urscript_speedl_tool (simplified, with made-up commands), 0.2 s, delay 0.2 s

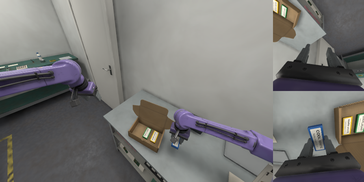R 250 581 272, 9 100 -1, -85 8 52, 39. L -236 331 374, 3 93 37, -100 0 8, 57. Base. Camera 714, 0 60 80, 100 0 0

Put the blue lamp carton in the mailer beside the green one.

right: speedl(in_tool([-0.005, 0.285, 0.011, -0.09, -0.13, -0.01]), a=5)
right: rq_move(160)
left: speedl(in_tool([0.000, 0.000, 0.000, 0.00, 0.00, 0.00]), a=5)
left: rq_move(102)
set_base([0.000, 0.000, 0.00])
